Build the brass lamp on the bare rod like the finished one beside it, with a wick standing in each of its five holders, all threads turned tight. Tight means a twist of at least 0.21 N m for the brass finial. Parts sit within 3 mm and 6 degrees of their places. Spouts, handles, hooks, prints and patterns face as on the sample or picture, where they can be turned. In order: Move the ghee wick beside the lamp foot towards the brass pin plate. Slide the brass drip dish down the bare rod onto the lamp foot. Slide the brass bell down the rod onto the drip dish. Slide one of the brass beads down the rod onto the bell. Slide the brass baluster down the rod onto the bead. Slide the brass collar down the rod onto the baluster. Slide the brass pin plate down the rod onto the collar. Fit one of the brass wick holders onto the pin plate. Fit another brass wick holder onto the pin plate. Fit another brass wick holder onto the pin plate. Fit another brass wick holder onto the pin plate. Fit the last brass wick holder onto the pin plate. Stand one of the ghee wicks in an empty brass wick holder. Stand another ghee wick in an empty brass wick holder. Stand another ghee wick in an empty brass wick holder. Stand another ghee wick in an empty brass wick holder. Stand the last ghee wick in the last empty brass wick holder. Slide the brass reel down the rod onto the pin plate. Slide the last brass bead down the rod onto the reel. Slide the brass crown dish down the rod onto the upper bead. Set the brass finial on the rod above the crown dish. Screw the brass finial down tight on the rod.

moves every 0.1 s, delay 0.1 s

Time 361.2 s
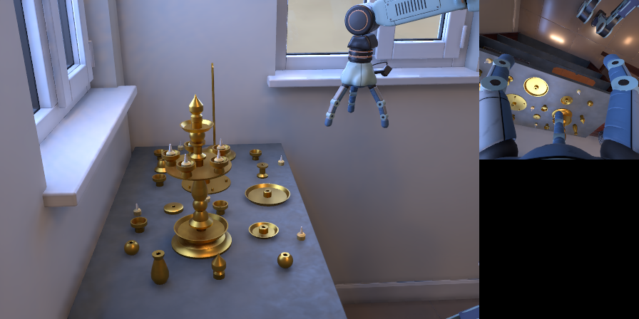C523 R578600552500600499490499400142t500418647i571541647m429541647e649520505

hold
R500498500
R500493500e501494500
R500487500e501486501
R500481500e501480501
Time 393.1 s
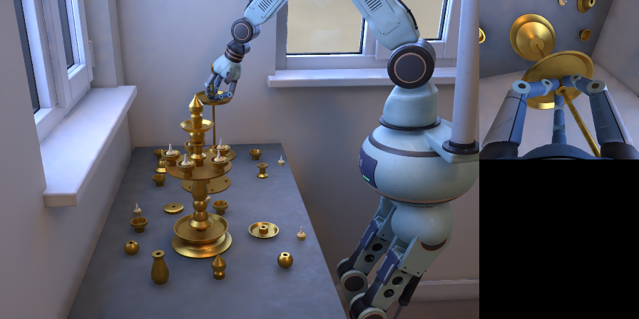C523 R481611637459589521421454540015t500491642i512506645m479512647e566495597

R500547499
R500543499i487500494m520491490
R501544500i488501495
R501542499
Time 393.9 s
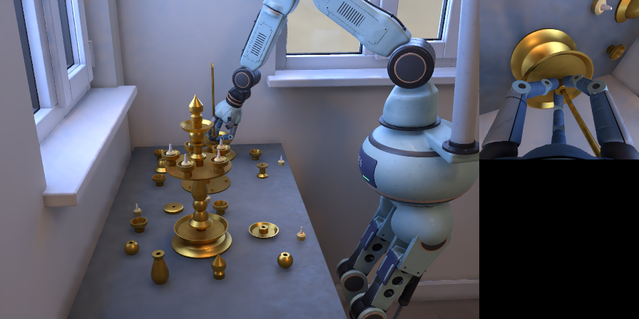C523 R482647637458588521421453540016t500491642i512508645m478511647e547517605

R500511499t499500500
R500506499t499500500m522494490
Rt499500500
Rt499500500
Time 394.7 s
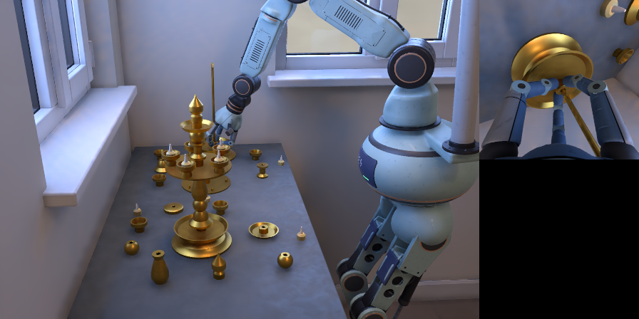C523 R482651637458588521421453540017t500490643i513508646m478510647e546519605

R501495499t500497500i503502500m498502500
R501493499t500495501i504502500m497503500
R502493500
R502493500t500494501i504502500m500501499
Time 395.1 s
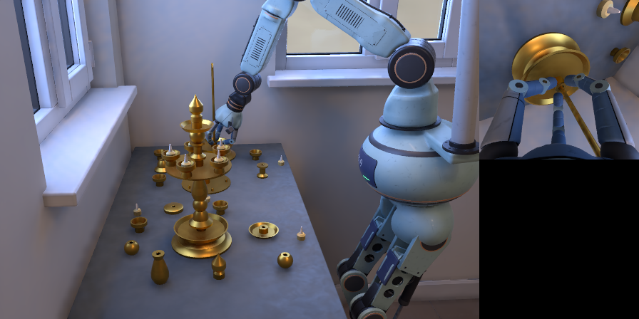C523 R482648637458588521421453540025t500486643i516510646m474513647e547517605

R501495500t500493502i504502500m504499499
Rt500493503i503501501
Rt500495502i502501501
R500500500t500497501
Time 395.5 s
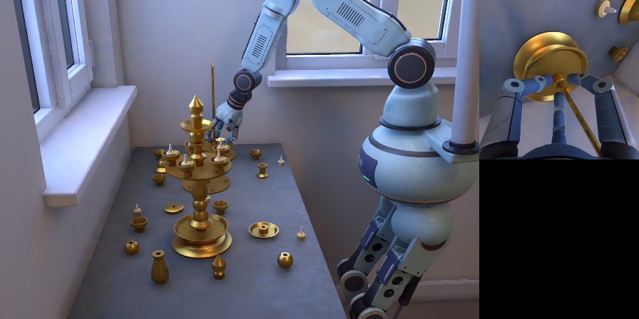C523 R482647637458588521421453540031t500478646i520512646m478512646e548516605

R501499499i501500500
R503492499501497498500t500499500
R506485498502494497500
R512479497503491496500
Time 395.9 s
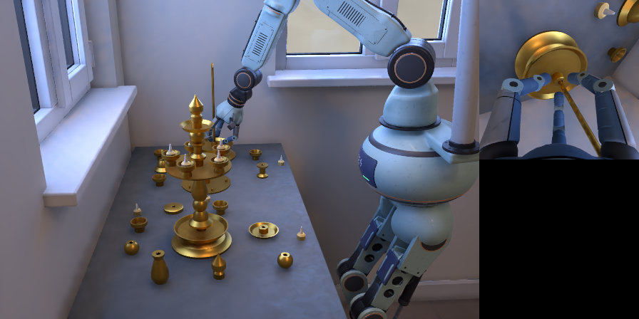C523 R483644636459589521419454537032t500476646i521512646m478512646e548515604

R515476495505488494500t500493500i506503500m495503500
R516474492505485493500t500490500i508505500m492505500
R515475489505484493500
R510477485504484493500
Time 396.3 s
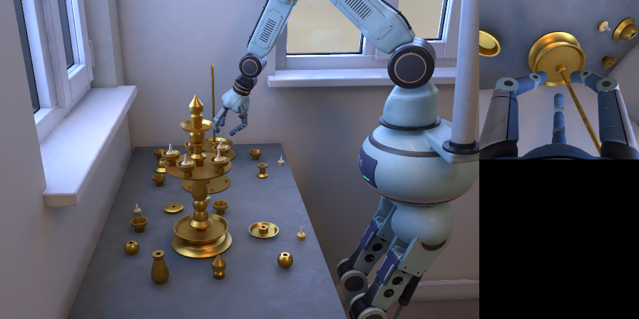C523 R491633633463591519409460514048t500467646i528516647m472516646e557503600

R505480483503484494500i502501500
R500481481503483494500
R495483481503483494500
R491486480504484494500
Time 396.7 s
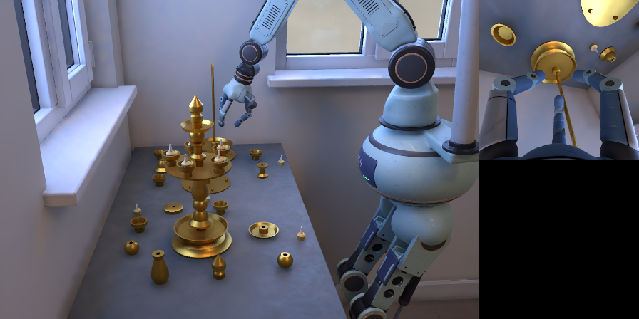C523 R491625626466593515406467492052t500466646i529517647m470517646e561499596

R489489481504484494500
R486490481504484494500
R485492482504483494500
R484494483503483494500
